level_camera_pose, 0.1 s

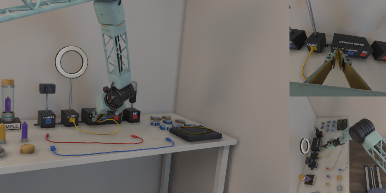R -221 391 1520, -40 55 73, 87 0 48, 10. Base. Camera 447, 1 17 99, 100 -8 0
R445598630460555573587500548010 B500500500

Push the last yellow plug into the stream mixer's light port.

R444598632460554574588500548000
